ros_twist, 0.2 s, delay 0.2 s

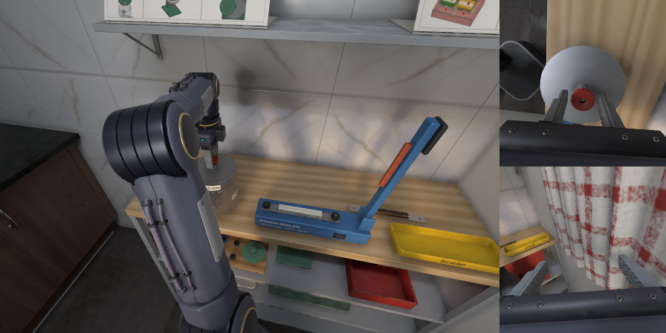R 233 -432 1105, 96 9 -28, 9 -100 -1, 110. L 270 568 1039, 0 0 -100, 73 68 0, 46. Base. Head 52 40. Camera 23 68 1467, 47 60 -64, 79 -62 0

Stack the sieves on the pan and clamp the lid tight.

right_twist: {linear: {x: 0.000, y: 0.000, z: 0.000}, angular: {x: 0.00, y: 0.00, z: 0.00}}
right_gripper: {position: 0.110}
left_twist: {linear: {x: 0.002, y: 0.002, z: 0.000}, angular: {x: 0.00, y: 0.00, z: 2.10}}
left_gripper: {position: 0.046}
cmd_vel: {linear: {x: 0.000, y: 0.000}, angular: {z: 0.00}}
head: {pan: 0.00, tilt: 0.00}
